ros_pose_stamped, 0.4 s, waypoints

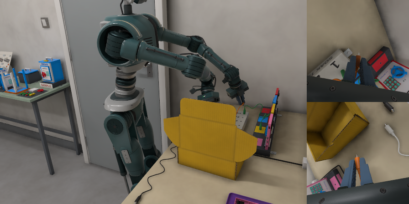R 410 -32 116, 10 -55 -83, -68 57 -46, 10. L 589 240 93, 34 28 -90, 82 37 43, 11. Base. Camera 405 -1186 676, -21 90 -38, 98 21 -6
right_pose: {position: {x: 0.4099, y: -0.0325, z: 0.1160}, orientation: {x: 0.367, y: -0.884, z: 0.285, w: 0.062}}
right_gripper: {position: 0.0103}
left_pose: {position: {x: 0.5887, y: 0.2404, z: 0.0927}, orientation: {x: 0.516, y: 0.826, z: 0.215, w: 0.069}}
left_gripper: {position: 0.0107}
base: {forward: 0.0000, left: 0.0000, turn_left: 0.000}

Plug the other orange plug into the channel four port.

right_pose: {position: {x: 0.4361, y: -0.0201, z: 0.1339}, orientation: {x: 0.254, y: -0.931, z: 0.257, w: -0.043}}
right_gripper: {position: 0.0000}
left_pose: {position: {x: 0.6176, y: 0.2107, z: 0.1012}, orientation: {x: 0.369, y: 0.900, z: 0.151, w: 0.178}}
left_gripper: {position: 0.0004}
base: {forward: 0.0000, left: 0.0002, turn_left: 0.000}
